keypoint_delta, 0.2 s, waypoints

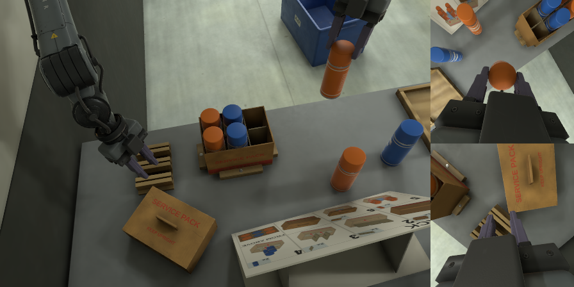R -235 674 371, 30 94 -17, -50 0 -86, 30. L 235 533 573, -23 93 -29, -80 0 60, 51. Base. Camera 819, -9 84 53, 99 10 0

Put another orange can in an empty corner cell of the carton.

R500500500 L419496456508499493492499505 B500500500
